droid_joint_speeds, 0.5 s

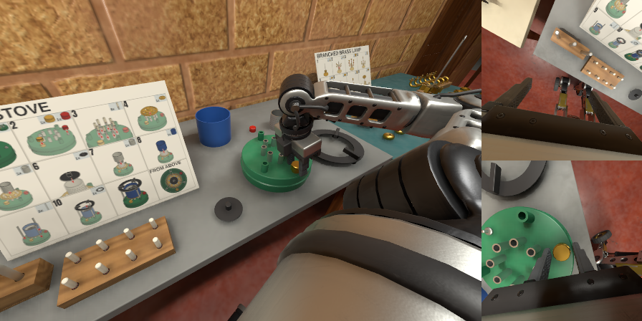R joints 115 103 -114 134 -103 105 141, 245 -428 80, -9 -23 -97, -94 35 0, 41. L joints 133 47 -108 104 121 -98 54, 394 209 274, 0 0 -100, 0 -100 0, 110. Torso joints 318. Base. Head -46 41. Camera 99 -61 419, 52 -54 -66, -72 -70 0

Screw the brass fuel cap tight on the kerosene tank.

[0.05, 0.20, 0.08, -0.09, 0.17, -0.13, -0.24, 0.62, 0.00, 0.00, 0.00, 0.00, 0.00, 0.00, 0.00, 0.00, 0.001, 0.000, 0.000, 0.000, 0.00, 0.00]
